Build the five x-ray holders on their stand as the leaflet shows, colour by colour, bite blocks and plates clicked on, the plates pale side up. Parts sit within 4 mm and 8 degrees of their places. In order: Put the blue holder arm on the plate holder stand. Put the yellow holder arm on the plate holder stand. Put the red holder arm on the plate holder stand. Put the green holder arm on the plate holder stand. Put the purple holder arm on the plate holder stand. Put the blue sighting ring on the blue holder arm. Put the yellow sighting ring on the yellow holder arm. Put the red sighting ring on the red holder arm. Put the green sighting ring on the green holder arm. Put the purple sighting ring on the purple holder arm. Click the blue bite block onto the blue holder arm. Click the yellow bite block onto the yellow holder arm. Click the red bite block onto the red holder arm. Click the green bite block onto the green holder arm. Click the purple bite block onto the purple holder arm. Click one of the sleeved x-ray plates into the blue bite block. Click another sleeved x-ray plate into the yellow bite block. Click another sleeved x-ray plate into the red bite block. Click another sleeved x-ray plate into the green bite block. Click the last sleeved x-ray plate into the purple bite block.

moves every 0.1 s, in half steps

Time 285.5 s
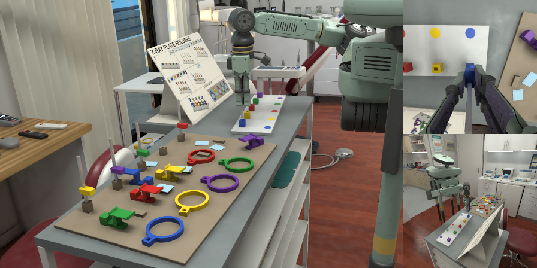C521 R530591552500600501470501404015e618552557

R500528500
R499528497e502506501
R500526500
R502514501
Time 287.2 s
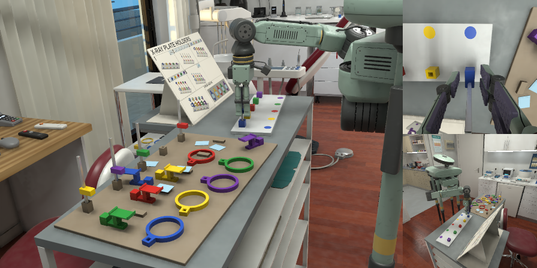C521 R530597552500600501470501405036e619554558

R524464484
R536480470
R515492448500502500500e510484491
R482496428e477474499
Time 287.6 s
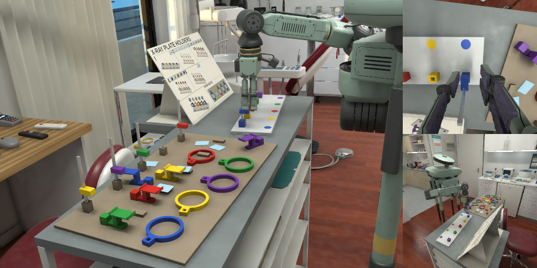C521 R535591545499600501470501405036e623551556

R453496415e441468506
R436496410498502499500e419466507
R427498411498504499500e405462504
R424498412500504500500e400468502
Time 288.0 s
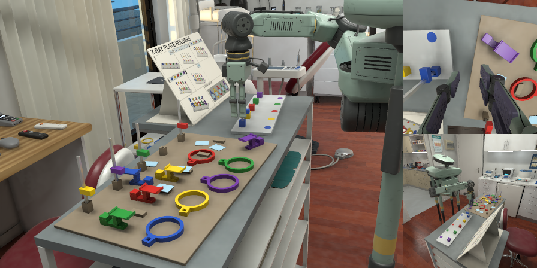C521 R523591527500600501468501405036e607543556

R425496415499504502500e389498506
R423496409499504502500e384502502
R424498412497504501500e388492488
R426498413499504502500e385504485
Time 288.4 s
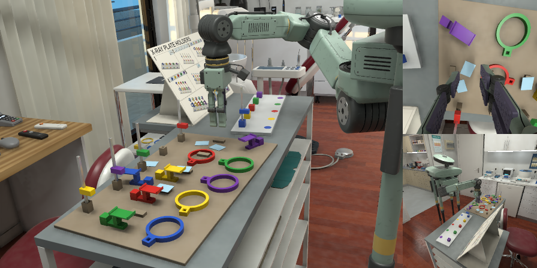C521 R510590511500600502466502406036e583541555

R426496413499504502500e384508478
R423498414499504502500e391496465
R425496415499504502500e394502458
R426496413499504502500e393516455
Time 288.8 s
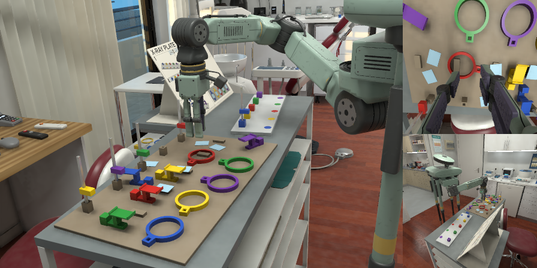C521 R492589490500600501462501407036e559542548

R425498415499504502500
R424498412499504502500
R424496412501504503500
R425496415501506503500e424490423
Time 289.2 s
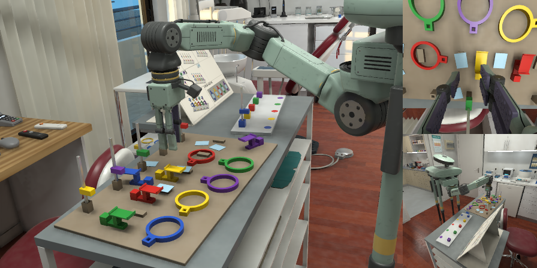C521 R477589471500600501460501409036e538543534

R427498415e431494421
R424496412498504504500e432498413
R422498411498504504500e437504411
R422496416498504504500e440506404
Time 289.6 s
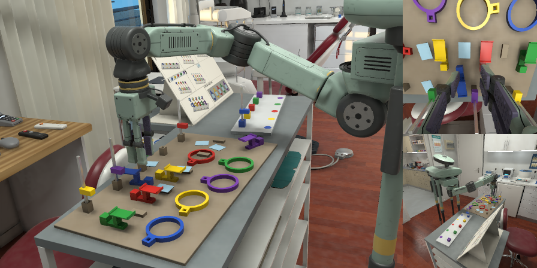C521 R461588452500600501456501410036e524542515

R421496419e445512399
R419496425499502502500e452512391
R416498446
R417498470501502503500
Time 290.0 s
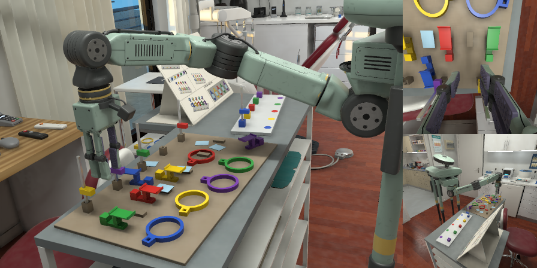C521 R447587438500600501455501411036e513545492

R429508494
R448518511
R470516514
hold
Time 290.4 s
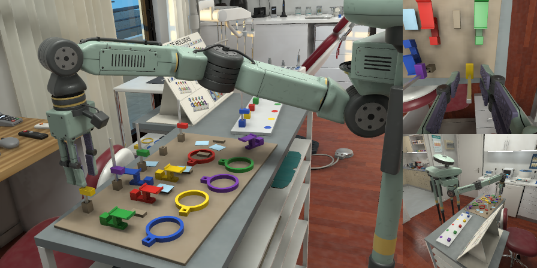C521 R434590436500600501454501411036e510549480

hold
hold
hold
R499520502499500502500
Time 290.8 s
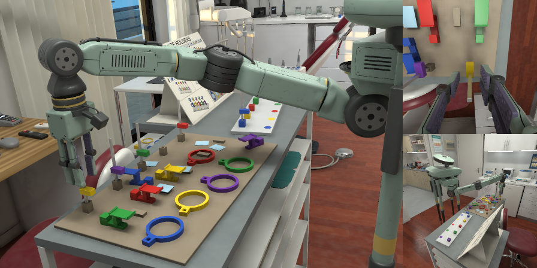C521 R434590436499600501454501411036e510549480

R502540501
R502546501
R500534500e499508513
R500516500
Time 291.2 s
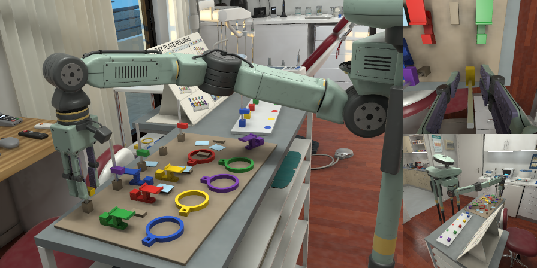C521 R434598436498600501454500411036e510552484

hold
hold
R500500500500500500473
hold
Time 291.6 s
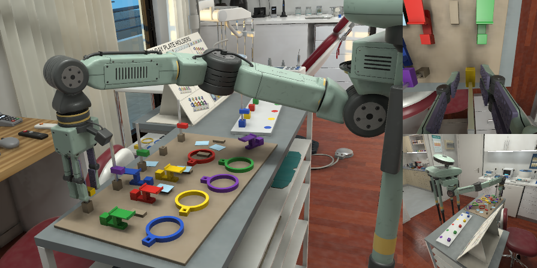C521 R434599437498600501454500411036e510552485

hold
hold
hold
hold
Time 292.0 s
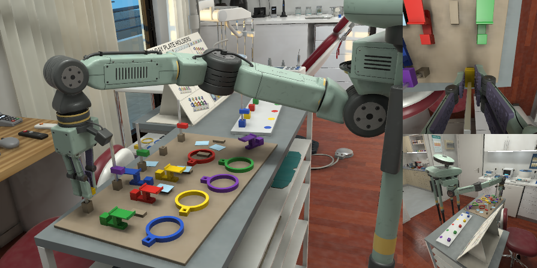C521 R434599437498600501454500411016e510552485

hold
hold
hold
hold
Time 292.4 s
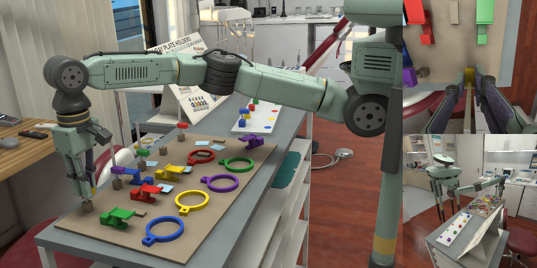C521 R434599437498600501454500411015e510552485

R500470500500500500492
R503442499
R520432493
R540442488500500500500
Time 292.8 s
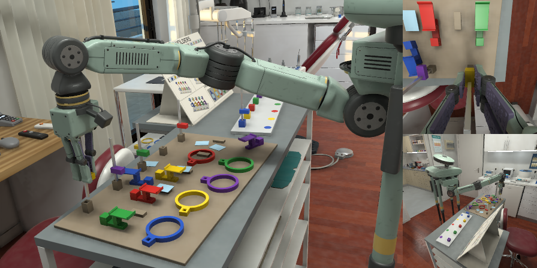C521 R436588436498600501454500411015e511548483

R558460502e522466550
R572474524e529466577
R577482554499498497500e540474601
R574484576e546480608
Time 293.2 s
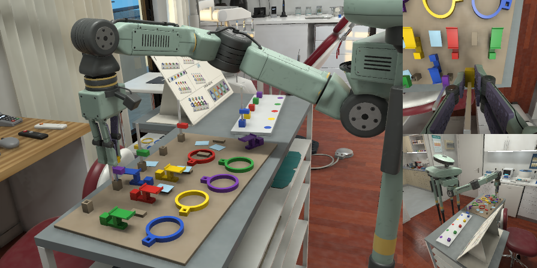C521 R451582443497600501455499411015e517541498

R570488592499498497500e552482604
R567486595499496497500e559486598
R565486594500496496500e559492587
R563488598502496496500e564494585
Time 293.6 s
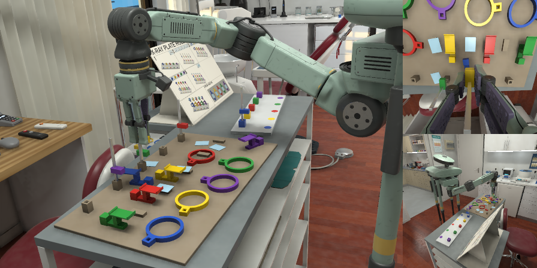C521 R464579462498600500457499410015e529538520

R564488596501496498500e568496580
R566488597499496497500e574500576
R564488596499496497500e574502568
R562488595e577506565
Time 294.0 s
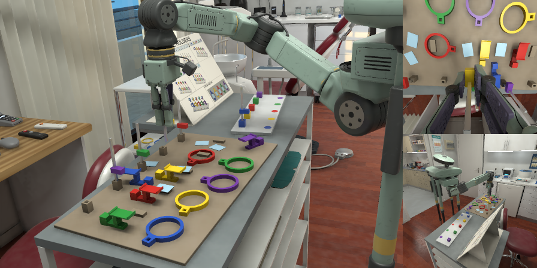C521 R477577482498600500460499408015e544538536

R563488598501496498500e579508559
R564488596e582510554
R563488593499496497500e580514548
R564486596499496497500e583516545
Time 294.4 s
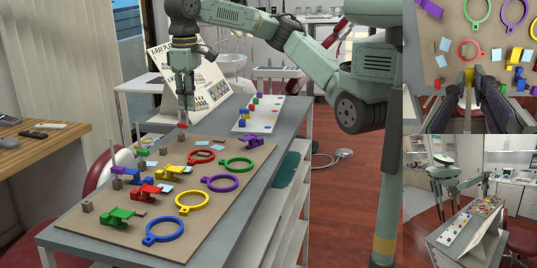C521 R491574502498600500462499407015e561540548

R564488596501496498500e580518538
R564488596501496498500e582518532
R564488596501496498500e582514526
R564486596501496498500e594492513
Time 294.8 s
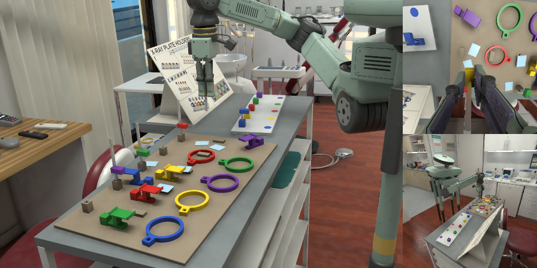C521 R504571522499600500465499406015e579544556

R563488593501496498500e588490506
R564486596501496498500e582500506
R563488593501496498500e581492497
R562488595501496498500e577492493
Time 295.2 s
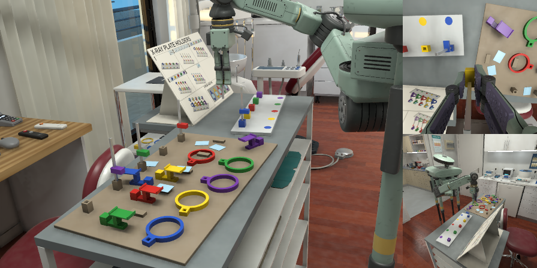C521 R517569542499600500468500405015e597543557

R563490593e570502494
R564494596500496500500e570494488
R560506590e561496489
R558518585e550512495
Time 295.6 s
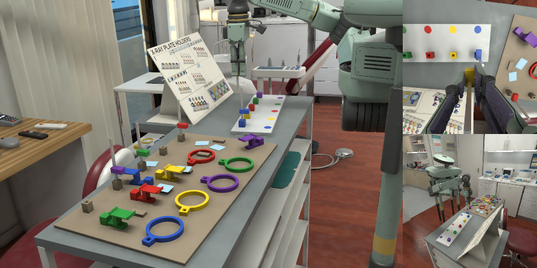C521 R530569562499600499470499405015e612542555

R546538567e542520498
R534554553e540508493
R521560533e530508495
R512558518e522518500
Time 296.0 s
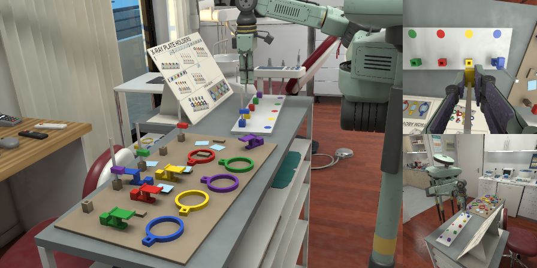C521 R536580572500600500470500405015e620545554

R504536506
R500512500
hold
hold
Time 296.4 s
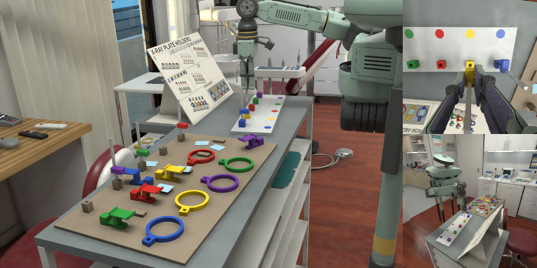C521 R536583572499600500470500405015e622547555

R500522500503498499500
R499544497
R499548497503498499500
R500538500
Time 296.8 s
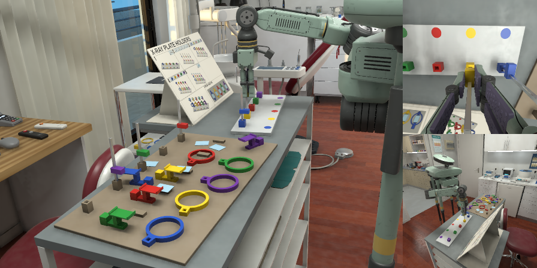C521 R536591572500600502471502404015e622551556

R500530500e506508500
R500526500
R500526500
R500526500
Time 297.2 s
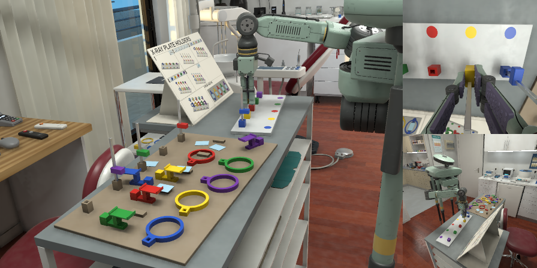C521 R536596572500600502471502404015e623553556

R500518500
hold
hold
R500504500500500500521
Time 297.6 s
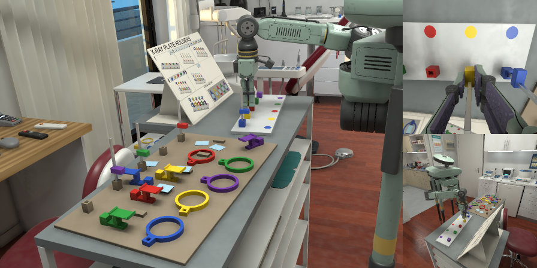C521 R536598571500600502471502404015e624554556

hold
hold
hold
hold
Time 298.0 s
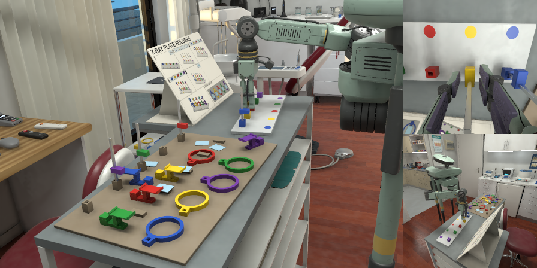C521 R536598571500600502471502404034e624554556

hold
hold
hold
R500472500
R500442500
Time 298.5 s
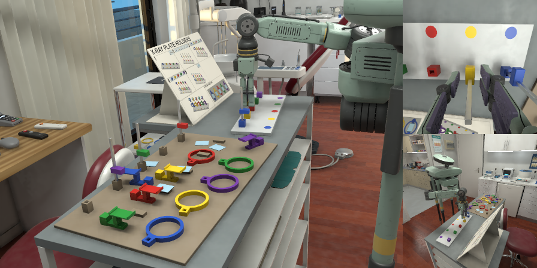C521 R536596572500600502471502404036e624554556

R499416497e487456490
R496406494500502500500e484448487
R490402487e475448487
R482410480498504499500e468452489
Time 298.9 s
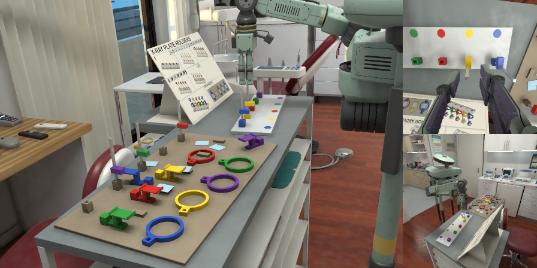C521 R535575570500600502470502405036e620544554

R470428468e463456491
R460450460500504500500
R451476451500506500500
R443496444500506500500
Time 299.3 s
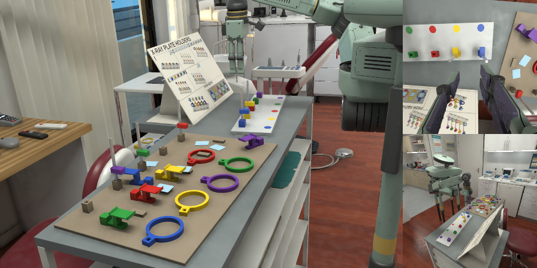C521 R528566562500600502467502406036e612536552

R436516436499506502500e454486500
R433530431499508502500e452488500
R430538428499508502500e444498505
R431540432499506502500e432524517
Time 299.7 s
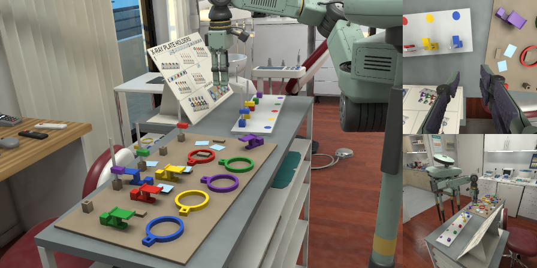C521 R512572546500600502462502408036e601534553

R429540431497506501500e426528517
R428540433497508501500e428516507
R426542434499508502500e427504498
R424540444499506502500e427504493
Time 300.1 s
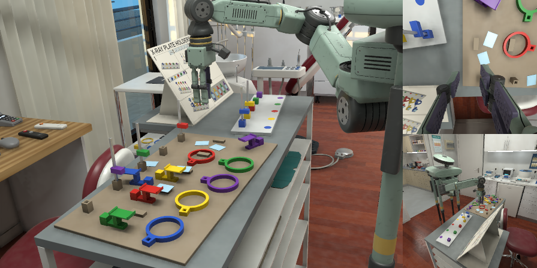C521 R497581532500600501457501410036e585538554

R421538465499504502500
R423534487499504502500
R440534503
R458534508
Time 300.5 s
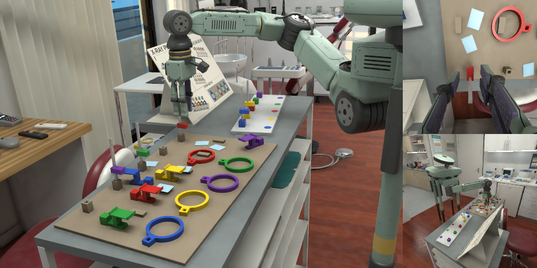C521 R483588529500600500455500411036e570541552

R476524510
hold
hold
hold
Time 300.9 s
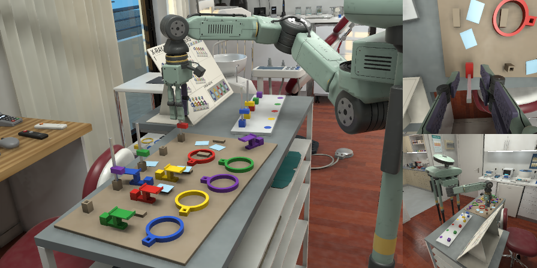C521 R481590530499600500455500411036e568543552

hold
R502522501
R502542501e506512507
R499546502
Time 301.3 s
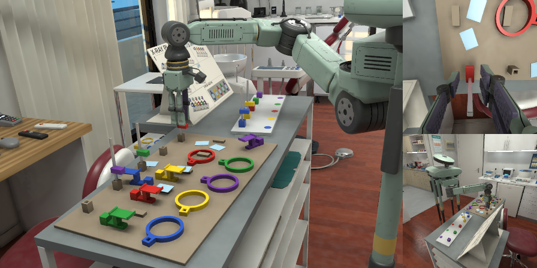C521 R481596530499600501455500411036e569544553

R499532502
R501516498
hold
R500500500
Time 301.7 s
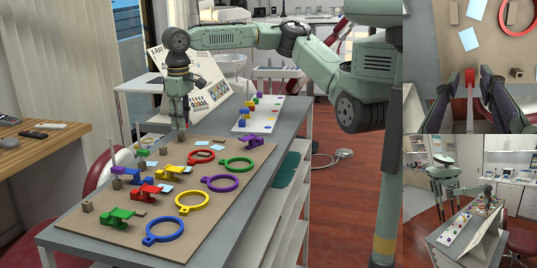C521 R481599530499600501455500411036e569546554

R499500502500500500473
hold
R500500500
hold
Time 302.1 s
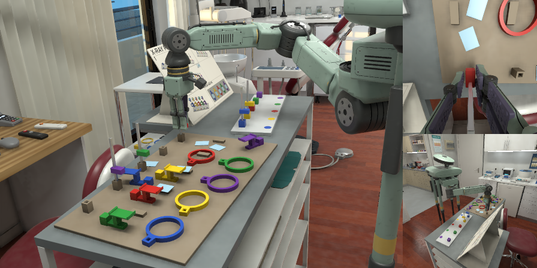C521 R481599530499600501455500411016e569546554

hold
hold
hold
hold
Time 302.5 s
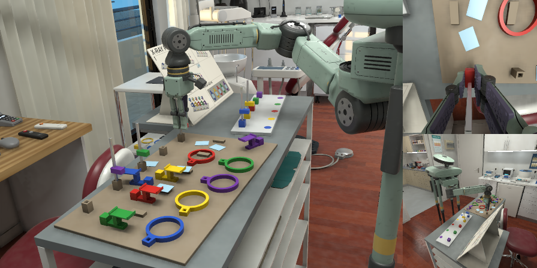C521 R481599530499600501455500411015e569546554

hold
hold
R500474500
R502450501
R510442513
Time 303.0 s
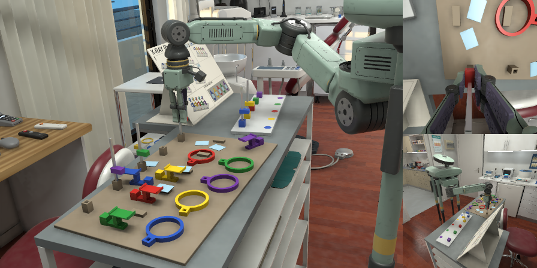C521 R481592530499600501455500411015e569544553

R521452533e527478498
R536464560500498500500e545486506
R549476579500496500500e556498512
R556484590500494500500e563506515
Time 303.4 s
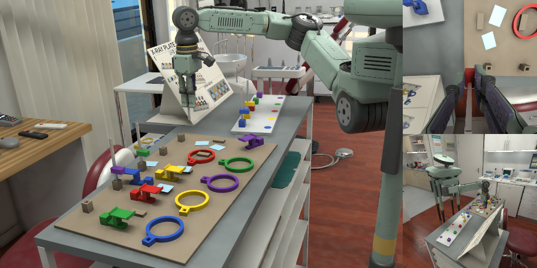C521 R490585544498600500457500410015e577541554

R557490591500494500500e557506513
R561492588501494498500e556510512
R565492588501492498500e557510509
R570494581501492498500e558508507
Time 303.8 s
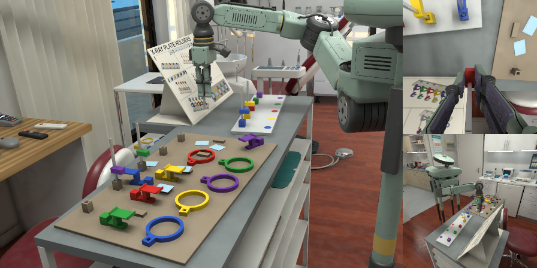C521 R502583563499600500462500408015e589543557

R576494577501494498500e561508504
R583492571501494498500e565506501
R585492566501492498500e564506498
R588492560501492498500e564506496
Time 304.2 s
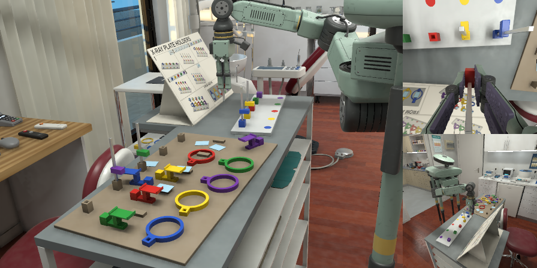C521 R520582577499600500467500406015e603545558

R591492557501494498500e566508493
R592494554498496499500e565508490
R588498550498496499500e558508490
R571506538
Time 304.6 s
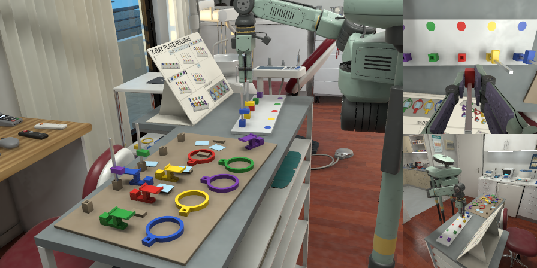C521 R538581589499600499470499405015e617547556

R549514527
R524512514
hold
hold
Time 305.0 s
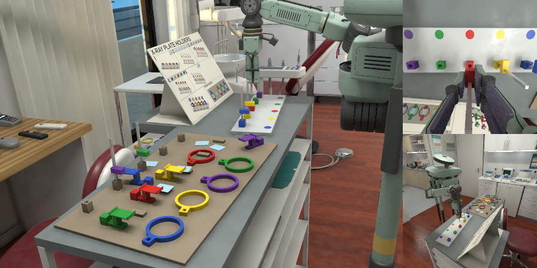C521 R543583591500600500470499405015e621549555

hold
R500522500503500499500
R500544500
R500548500503500499500e512522503
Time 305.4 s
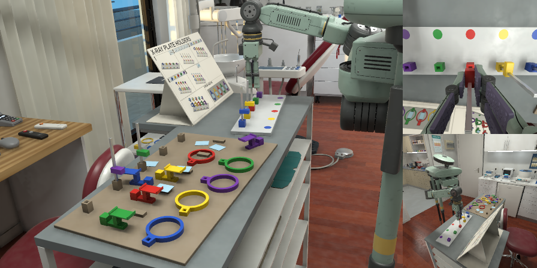C521 R543587591500600501470501405015e622551556

R498538499e511514500
R500530500e509510499
R500528500
R500528500
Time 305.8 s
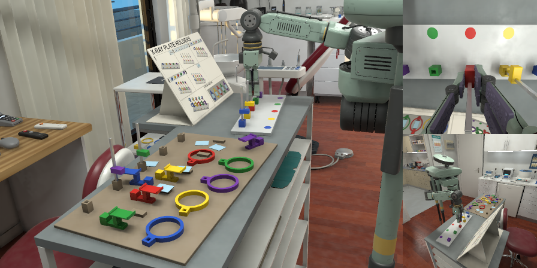C521 R543595591500600501470501405015e624554556

R500526500
R500516500
hold
hold
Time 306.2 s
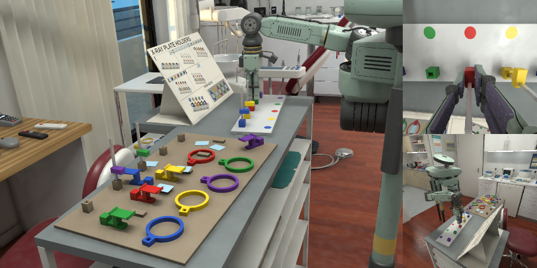C521 R543598591500600502470502405015e624556557

R500502500500500500521
hold
hold
hold
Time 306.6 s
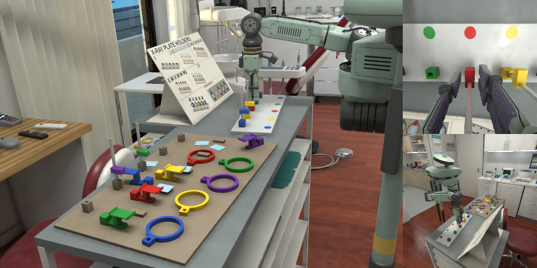C521 R543598591500600502470502405036e624556557

hold
hold
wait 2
R500472500
R500442500
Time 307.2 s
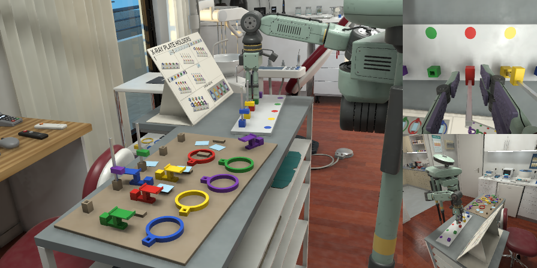C521 R543594591500600502470502405036e624555556

R499414497e484454491
R496402494e481446488
R491396485e475444487
R484408476e472452488
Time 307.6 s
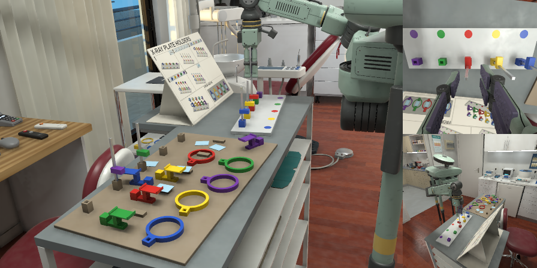C521 R541574589500600502470502405036e620545554

R476424464500502500500e474460489
R468440452e473466491
R458460439500502500500e473472493
R450476427500502500500e472476495
